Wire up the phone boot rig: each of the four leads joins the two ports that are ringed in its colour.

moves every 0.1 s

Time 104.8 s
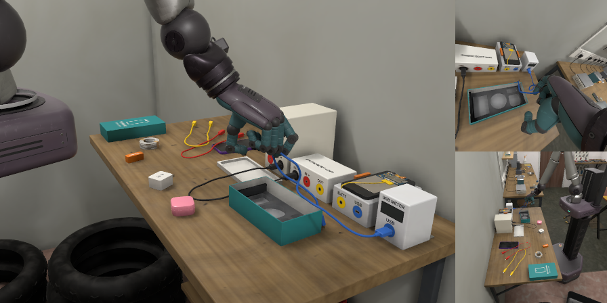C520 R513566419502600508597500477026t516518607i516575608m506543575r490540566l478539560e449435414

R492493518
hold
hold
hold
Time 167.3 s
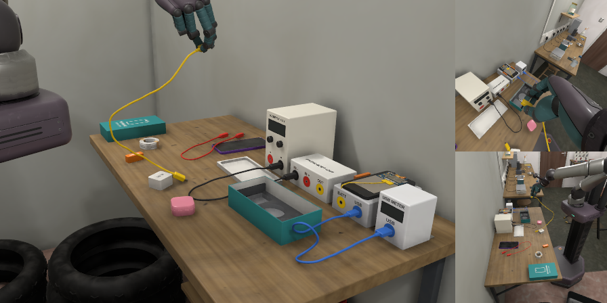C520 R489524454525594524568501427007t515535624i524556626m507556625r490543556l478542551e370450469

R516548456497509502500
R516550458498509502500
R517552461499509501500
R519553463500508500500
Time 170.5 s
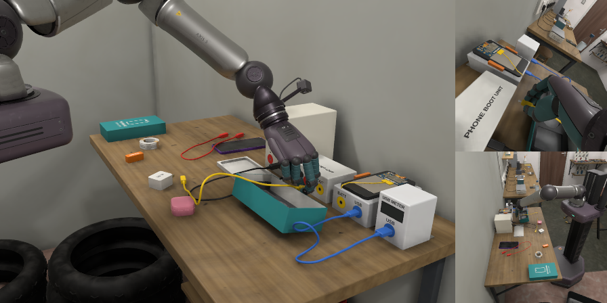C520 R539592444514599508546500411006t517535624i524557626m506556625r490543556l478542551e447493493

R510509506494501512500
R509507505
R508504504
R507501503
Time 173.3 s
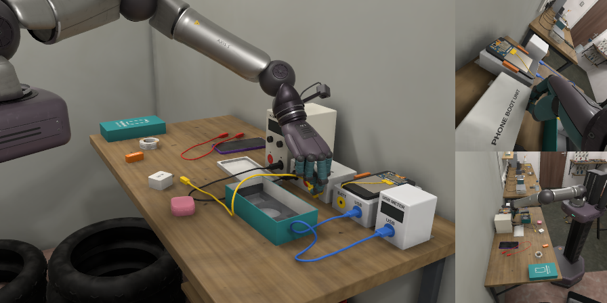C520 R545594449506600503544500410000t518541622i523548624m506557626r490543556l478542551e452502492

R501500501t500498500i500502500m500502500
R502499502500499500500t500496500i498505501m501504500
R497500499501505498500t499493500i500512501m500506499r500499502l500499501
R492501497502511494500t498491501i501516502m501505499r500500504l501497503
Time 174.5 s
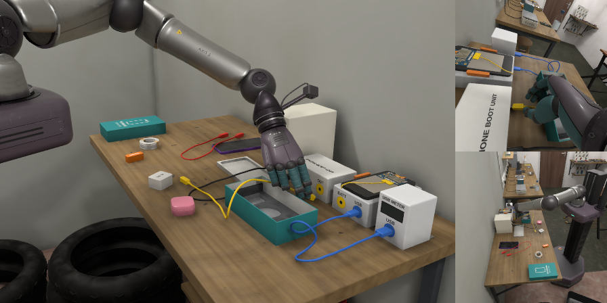C520 R537595445529596503509500400017t516531624i524563625m507563625r490540565l478540559e442508499

Rr500501502
R500501499
hold
R500500500t499497500i500503500m500503500
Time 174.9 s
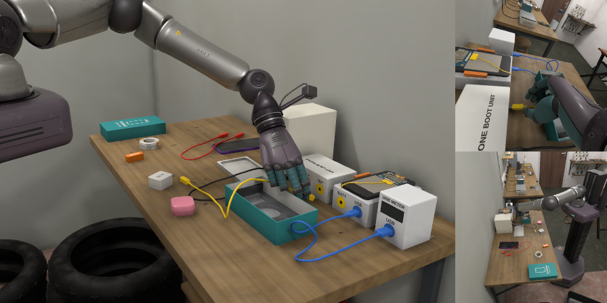C520 R537595445529596502508500400017t516531624i524563625m507563625r490540566l478539559e442508499

R501497499500496502500
R502493500500491505500
R504489499500487508500t500499500
R505488500499485510500
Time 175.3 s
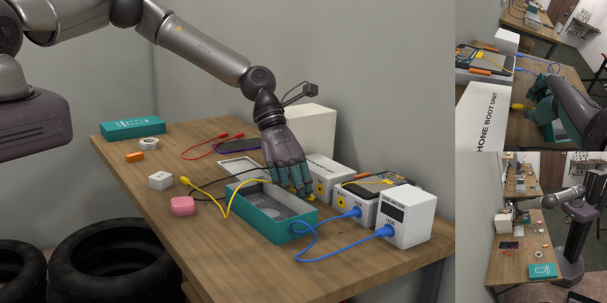C520 R537593446524597504516500401023t515528624i524566625m507566625r490541567l478539559e443504498

R505489501498484511500r500500499
R506490502497484511500
R506490502497486510500
R506491503497488508500
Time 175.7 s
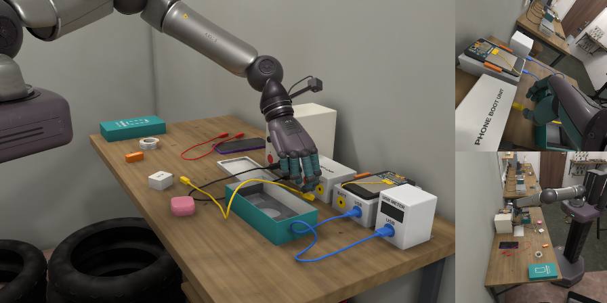C520 R539590446511599504534500406023t515528624i524566625m507566625r490540566l478539559e447498495

R504493502498492505500
hold
hold
hold
R500500499
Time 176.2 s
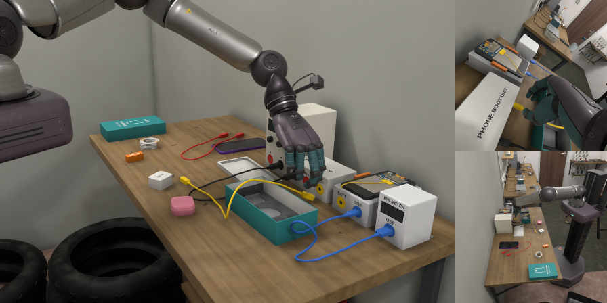C520 R540588447506600502541500409023t515528624i524566625m507566625r490540566l478539559e448496494

hold
R501502500500500501500
R501505501499501503500
R503510502498502506500
R505515503497504509500
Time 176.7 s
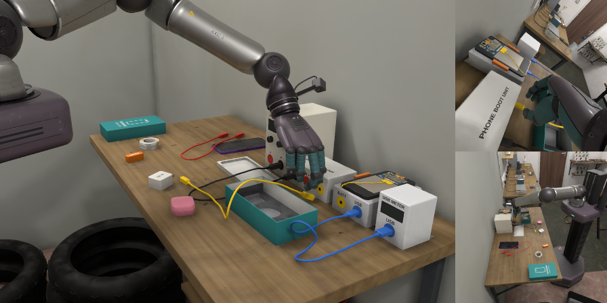C520 R540590448503600501540500408023t515528624i524566625m507566625r490540566l478539559e449498493

R507518503496505511500
R506518503496505511500
R504514502497504509500
R502510501
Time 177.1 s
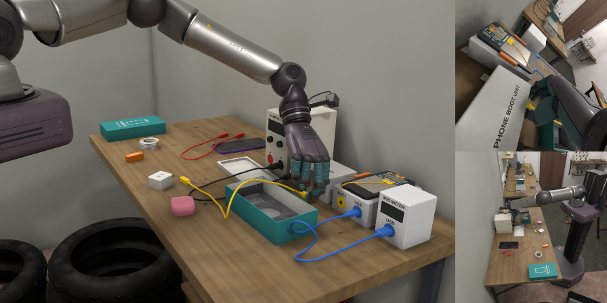C520 R542596449490599496535500406023t515528624i524566625m507566625r490540566l478539559e456506490

R501506501500501503500
hold
hold
hold
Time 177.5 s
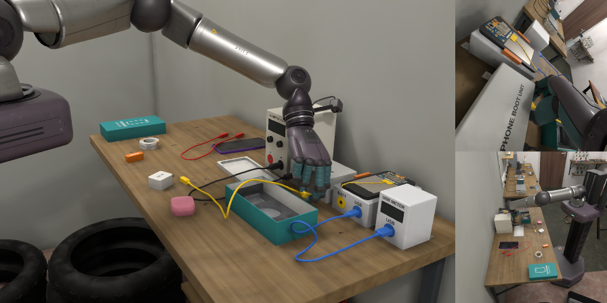C520 R542598449488599496534501406023t515528624i524566625m507566625r490540566l478539559e458507489

R499500499
hold
hold
R499500500
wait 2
R499500499t500505500i500495500m500495500
R499499499
Ri500494500m500494500
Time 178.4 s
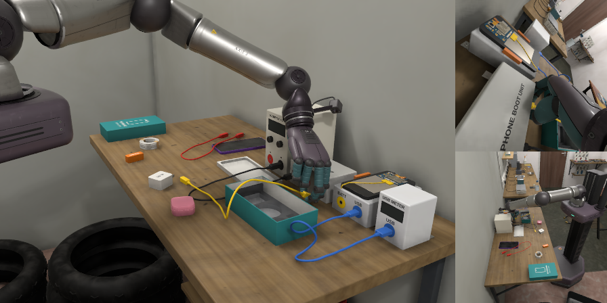C520 R542598449488599496534501406016t515531624i524562626m507563626r490540566l478539559e458507489

Rt500504500i500494500m500494500
Rt500504500i500494500m500494500
Rt500504500i500494500m500494500
Rt500502499i500498499m500498499
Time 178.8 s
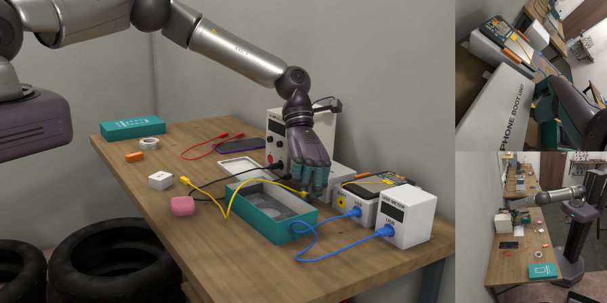C520 R542598449488599496534501406009t515533625i524557626m507557626r490540566l478539559e457507489

Rt501507498i499497499m499498498r500500499l501500499
Rt501512496i499496498m499496497r500500497l501500497
Rt501513496i499495498
R499500499500499499500i499493497m500494497r500500497
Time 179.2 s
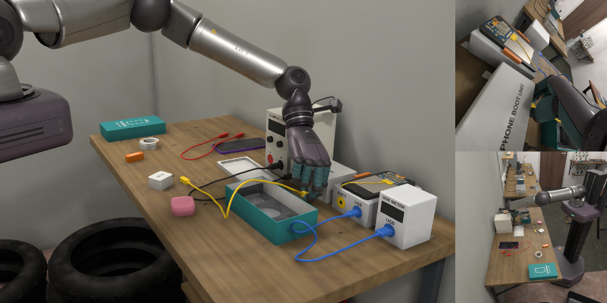C520 R542598449488599496534501406008t515534624i524557626m506557625r490540564l479539557e457507489

R498500498500498497500r500500497l501501498
R497501498501497495500l501501498
R496501498502497494500m499494498r500500497l500500498
R496502498502496494500i498494498r500500497l500500498
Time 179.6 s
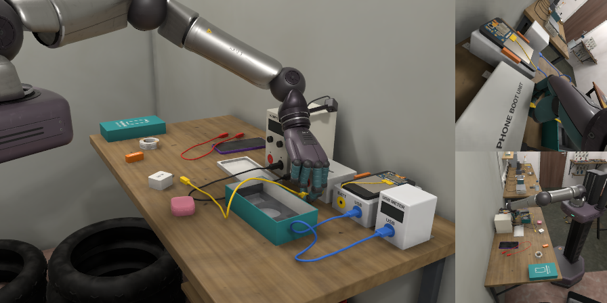C520 R542598449492600497537500407008t515534624i524556625m507557625r490540561l479540554e455506491

R496502498502496493500
R496502497502496494500r500501497l500501498
R496502497502497494500
R496502497502498496500
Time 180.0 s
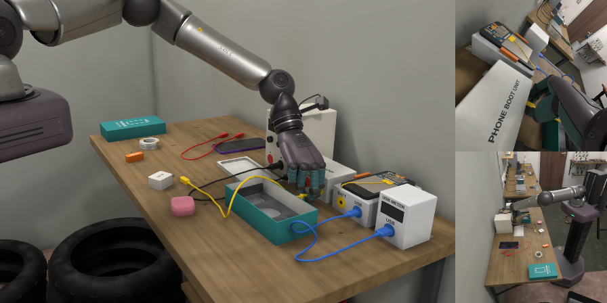C520 R541599448500600500541500409008t515534624i523556625m506557626r490541557l479541552e452504493

hold
Rr499501499l500501499
hold
hold
Rt502519494i499491497m500491496r500501500
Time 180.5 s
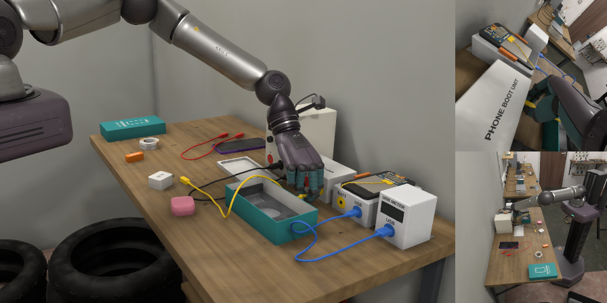C520 R540599448502600501542500409008t515534624i523556625m506557626r490542556l478542551e451504493

R499500498500500500500t503525490i498488496m500488494
R498497498501499498500t503526490
R496494496503498494500t503526489i497488495
R495492495505496490500
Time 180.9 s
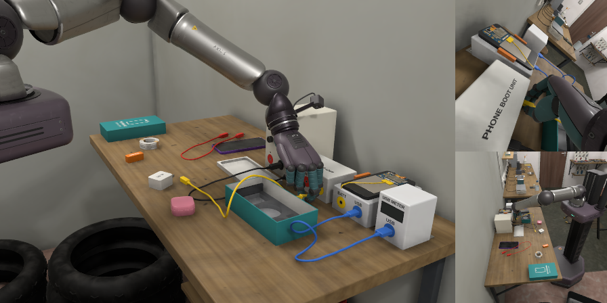C520 R540598448505600502543500410006t515535624i524556626m508556625r490542556l478542551e450502493

R495492493506495487500
R496493492506495486500
R497494491505496488500
R498495494503497492500
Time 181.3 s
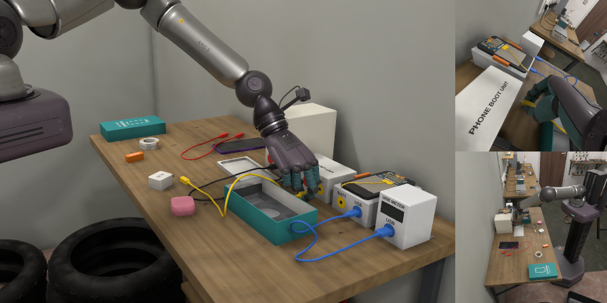C520 R539596446519598510548500412006t515535624i523556626m508556625r490542556l478542551e448495493

hold
hold
hold
hold
hold
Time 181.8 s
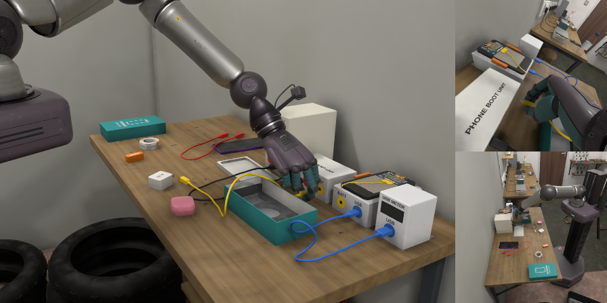C520 R539595445522597511549499413006t515535624i523556626m508556625r490542556l478542551e448493493

R503499501501503499500
R506499503502504499500
R507499503501504499500
R507499503i498487495m498487494r500501499
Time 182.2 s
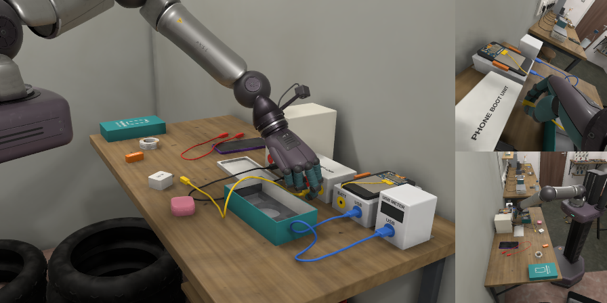C520 R541595446524596512546500411006t515535624i523556626m508556625r490543556l478542551e448495493

R506499503
R506499502
hold
hold
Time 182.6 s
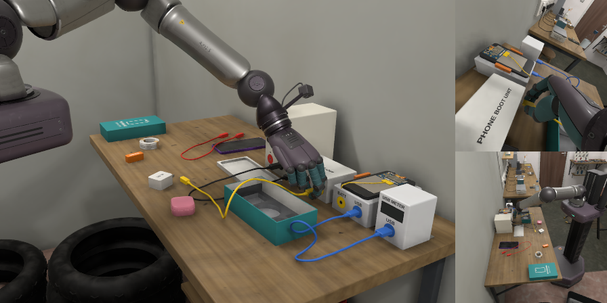C520 R543595447524596511545499411006t514535624i524556626m508557626r490543556l478542551e448497494

Rt504525490m497486493
R501500501
hold
hold
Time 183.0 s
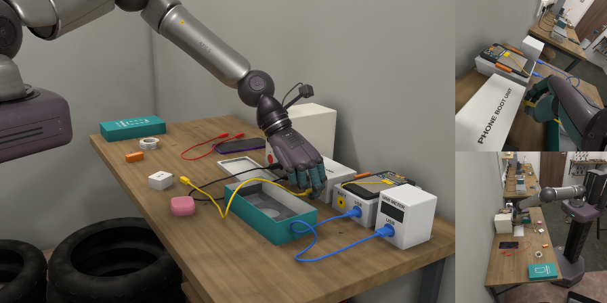C520 R543595447524596511545499411006t514535624i524556626m505557626r490543556l478542551e448497494

R502500502501502500500t506530486i496485494m500484491
R504500504501505500500t509544473i494477488m499477485r500500501
R505500505500507500500t509547469i494475487m498474483
R506499507500507500500t510548468i494474486m495473482
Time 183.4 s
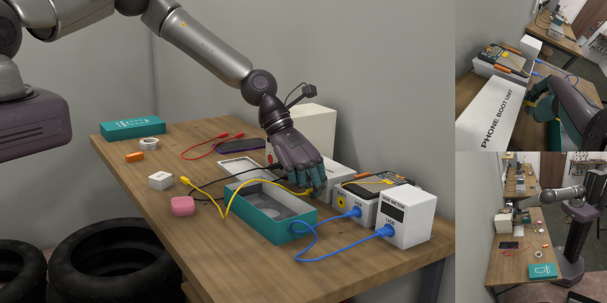C520 R543595447524597510539500408005t513536624i524555625m506557626r490543557l478542551e448499494

Rr500500499
hold
hold
hold
R506500505501500499500
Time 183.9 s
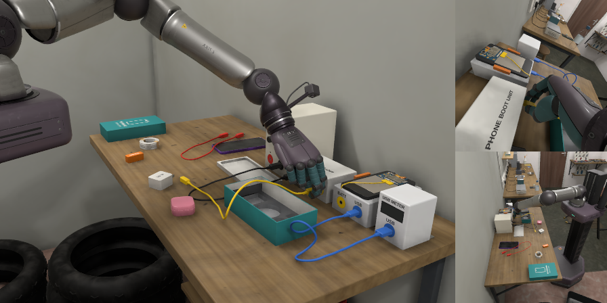C520 R544595448524597509537500407005t513536624i524555625m506557626r490543556l478542551e447502495

R507500506501501499500
R508500507
R509499508501501499500
R510499509501501499500t510547469m498473483
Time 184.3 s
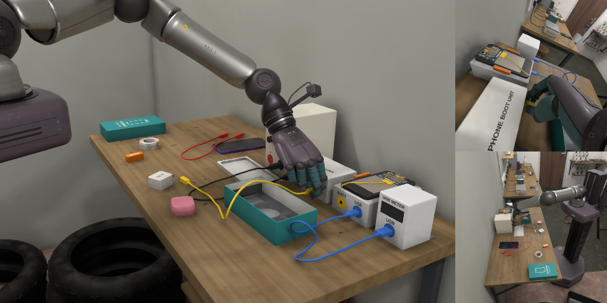C520 R544595448524597508534500406005t512537623i524555625m506557626r490543556l478542551e447503495

R511499509501501499500
hold
hold
hold
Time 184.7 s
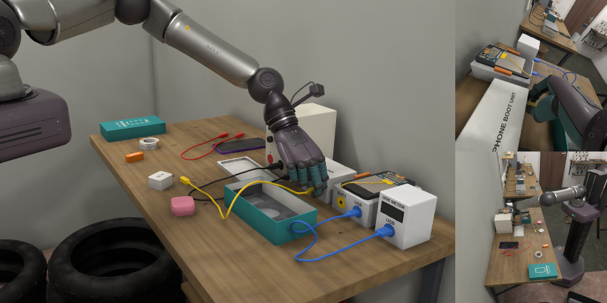C520 R545595449524597508532500405005t511537623i523555625m506557626r490543556l478542551e448504495

R503500503t508538480i496480490m499479488e497502502
R498500498t503514496i499493498m500492497
Rt500499500i500501500m500501500
R497499498500500499500t500497500i500503500m500503500
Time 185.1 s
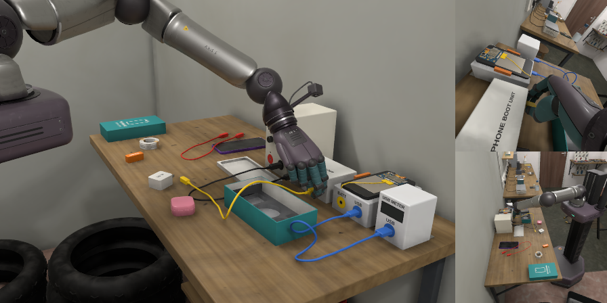C520 R545595448525597509533500406008t512535624i524557626m506559627r490543556l478542551e447504496

R493493496t500496499i500505499m500505499
R488485494t502493500i500508499m500507499r500498504l500498504
R480470493500498500500r500499504l500499503
R474460495500494500500t503497501i500504501m500502500r500498507l501498506
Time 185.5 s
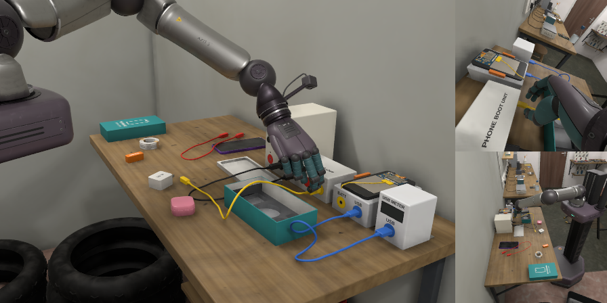C520 R540588447525596509534500406022t513528624i523565625m506566626r490542559l478541554e444499496

R469459499499484502500l500499503
R467466504499472503500r500500504l500500503
R466477508498464504500r500500502l500500502
R466485510497461504500r500500502
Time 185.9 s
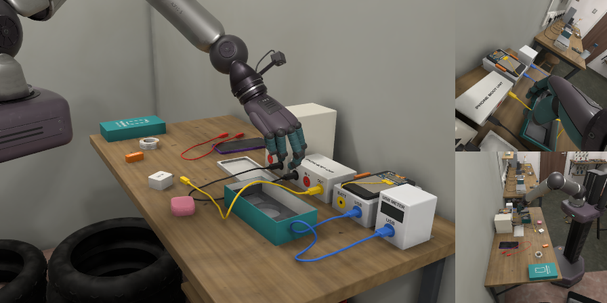C520 R529577448518597514563500422022t515528624i523565626m506565626r490541564l478540558e439474490

R466491512496460503500
R467493514496459503500r500500502l501500501
R467495516497459502500
R467495517497459502500
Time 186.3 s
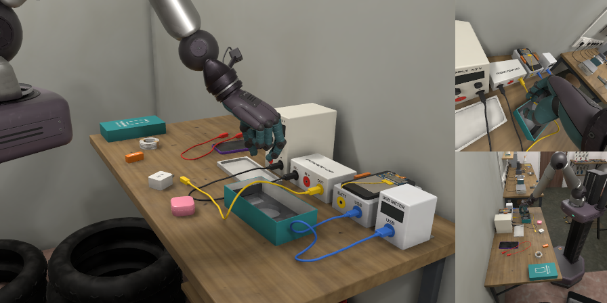C520 R516576453507599515592500461022t515529624i523565626m506565626r490541566l479540559e443451468

R467496517497459501500l500499501
R466498517496459500500r500499500
R466500517496459500500e507486457
R465501517496459500500
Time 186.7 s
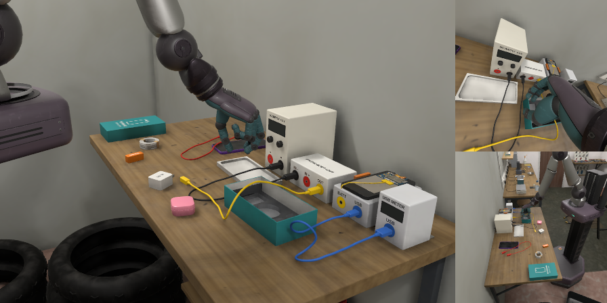C520 R504575459500599511599499510022t515529624i523565626m506565626r490540566l479539560e446442449

R465502516496459500500
R465504515496459499500
R465506515496460499500
R464510515496461499500
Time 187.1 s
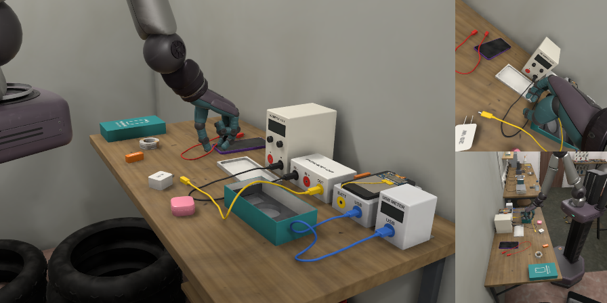C520 R492576464498600505582499557022t515529624i523565626m506565626r490540566l479539560e448441439

R463515515497468499500
R463521513498476499500
R470523511499486499500
R479522507
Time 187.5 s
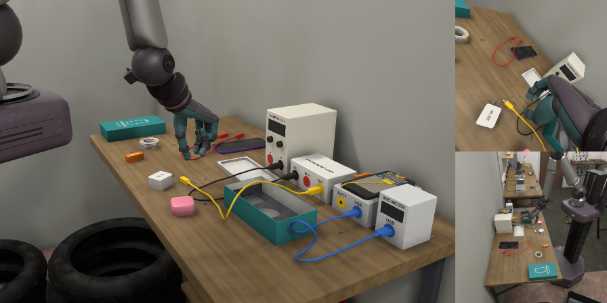C520 R480583469499600502564499577022t515529624i523565626m506565626r490540566l479539560e453444441

R489515503
hold
hold
hold
hold
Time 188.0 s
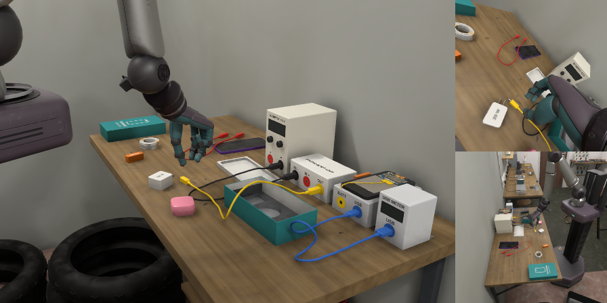C520 R478586469499600502563499577022t515529624i523565626m506565626r490540566l479539560e455447445

R498505502
R496511504
R495519506
R494523507500500501500
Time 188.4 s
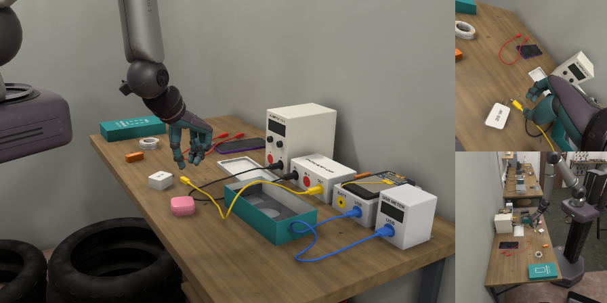C520 R478589471498600502563499577022t515529624i523565626m506565626r490540566l479539560e458450448

R495525506
R496522504
R498517502
R499512500
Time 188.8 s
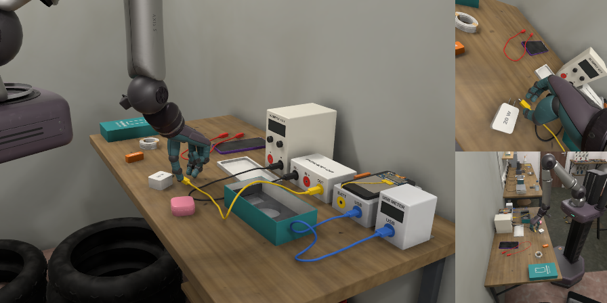C520 R476597472497600502563500577022t515529624i523565626m506565626r490540566l479539560e463458454

hold
R499503499
hold
hold
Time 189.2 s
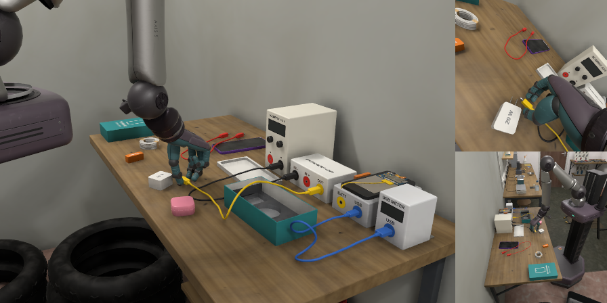C520 R476599472498600502563500577022t515529624i523565626m506565626r490540566l479539560e464460455

hold
Rt500505500i500493499m500494499
R499501499
Ri500494500m500495500
Rt500504500i500495500m500496500
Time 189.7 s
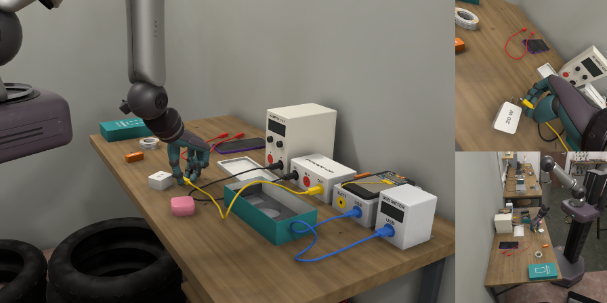C520 R476599472498600502563500577012t515532624i524559626m506559625r490540566l479539560e464460455

Rt500499500i500501500m500496500
R500499499m500495500
R500493499m500495500
R500483499t501505499i500497499m500499499
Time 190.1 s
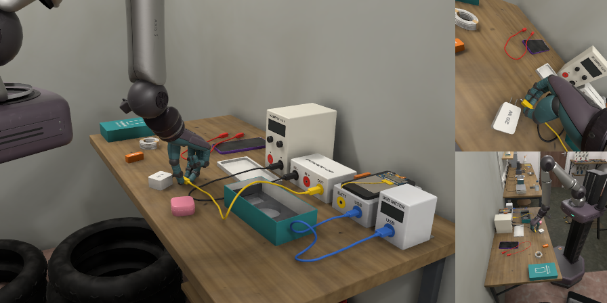C520 R476598472498600502563500577012t515531625i524560625m506555626r490540566l479539560e464460454

R502469497t501515496i499492498m500497498r500501498l500501498
R506457495501503500500t502523492i498489497m500494496r500500497l501500497
R512450490502512501500t502523491i498489496m499491495l501501497
R518450484503522503500t503522492i498489496m499489494r500500497l501501497
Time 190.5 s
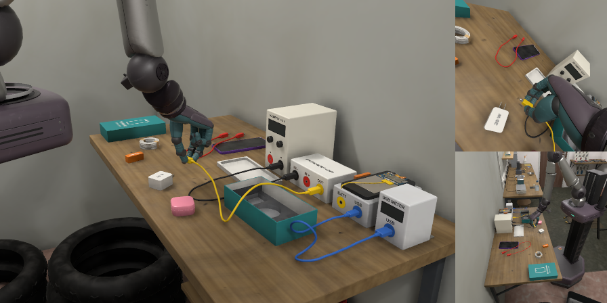C520 R479583471497600503569500572007t514535624i524558625m506556625r490540564l479539557e455447446

R525458477504531503500t503521492r500500497
R530468471505535504500r500500497l500500498
R533478466505537503500r500500497l500500498
R535485463506537502500
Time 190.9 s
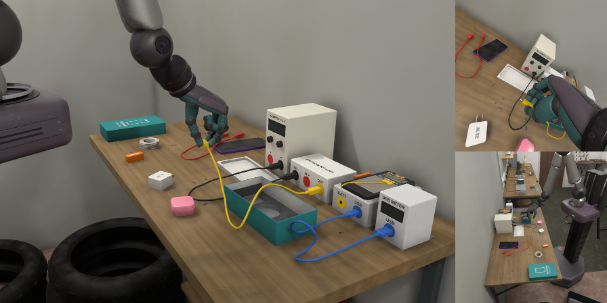C520 R490573461496599511593500537007t514535624i524557625m506556625r491540560l479540554e444438437

R535490462506538502500r500501497l500501498
R536492462506538501500
R536495462506537500500
R536497462505537499500r499501498l500501498
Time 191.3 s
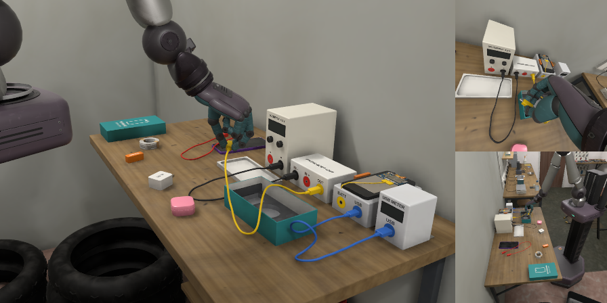C520 R503570449501598520600501492007t515535624i524557625m506556625r491541558l479541552e444438437

R536499462505537498500
R536502463505538498500
R536505464505538497500i498489496r500502499
R537508466505537497500
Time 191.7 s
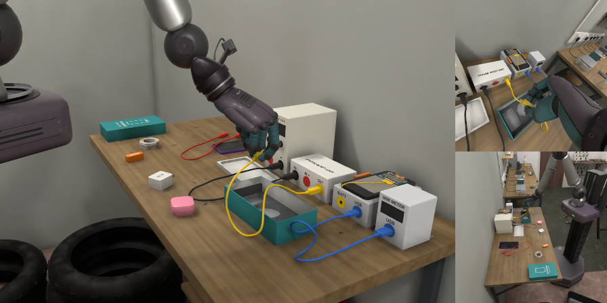C520 R517571436513596523586501449007t515535624i524557625m506556625r490542556l478542551e447442445

R537512469504537496500
R538516472504537495500
R540523480503533495500
R541529488502527495500
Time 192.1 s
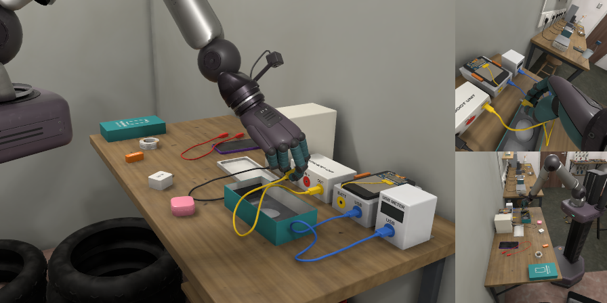C520 R531578428527594520557501418007t515535624i524557625m506556625r490543556l478542551e454456464

R537532496501517497500
R530531502500509498500
R522525504
R515519504
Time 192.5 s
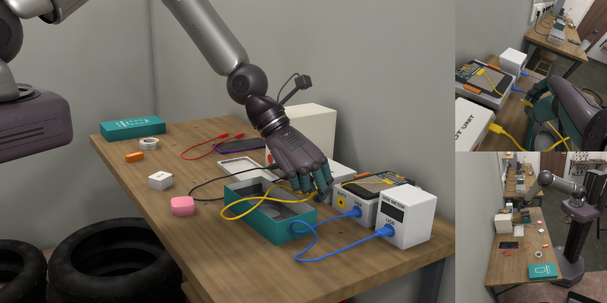C520 R542588428531594517547501412007t515535624i524557625m506556625r490543556l478542551e459477477

R508511502
hold
hold
hold
Ri498488495m500491496
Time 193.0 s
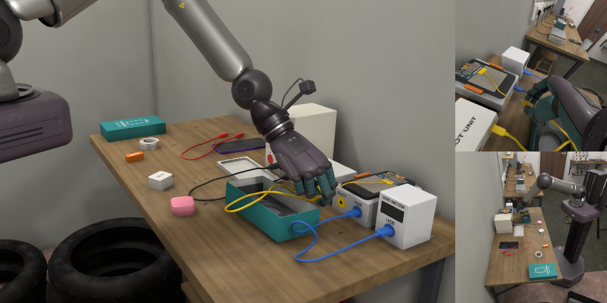C520 R544590429531594517547501412007t515535624i524558625m506555624r490543556l478542551e460481479

R500501500
R502502501500499500500
R505503503500497500500
R508505505500495500500
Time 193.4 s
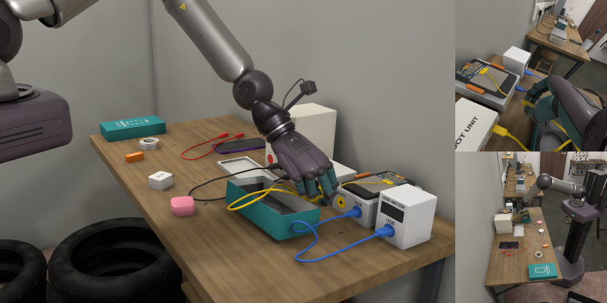C520 R545590430530594517548500412007t515535624i524557625m507555624r490543556l478542551e460481479

R511507506500494500500
R510510505501494500500
R507511503501494500500
R504510501501495499500
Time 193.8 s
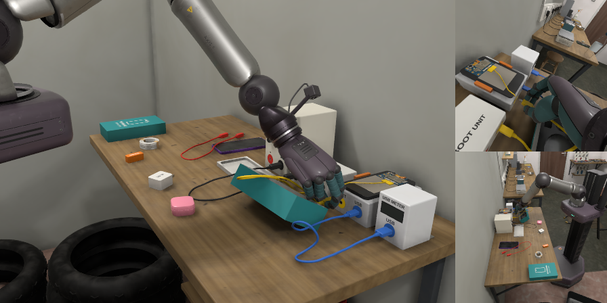C520 R548593432529594520554501416007t516535624i524557625m507555624r490543556l478542551e464481474

R501508500
R500504500
hold
hold
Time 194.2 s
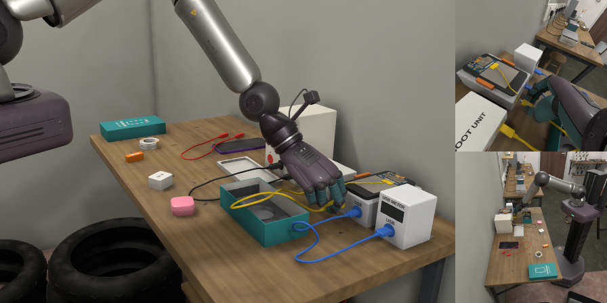C520 R549595432529593521556501417007t515535624i524557625m507556625r490543556l478542551e467480471

hold
hold
R499499499497501505500
R500499500494503510500e485533535
R502498502491505514500
